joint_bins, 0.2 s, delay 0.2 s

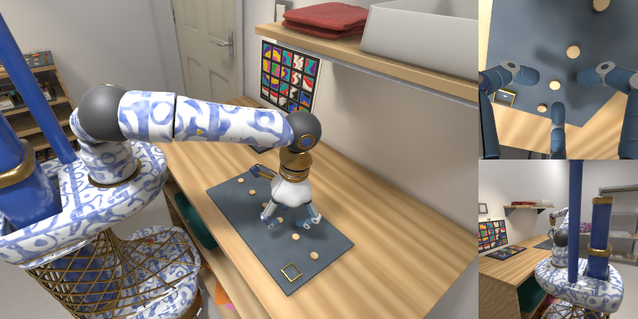R joints -89 -60 -114 76 -54 78 -20, 366 -463 56, 0 0 -100, 100 -9 0, 46, tips 0 -31 133, 27 16 133, -27 15 133. Torso joints 438. Base. Camera 66 -732 556, 42 66 -63, 84 -55 -2

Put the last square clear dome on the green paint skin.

128 120 127 104 125 135 101 81 128 128 128 128 128 128 128 128 128 128 128 128 128
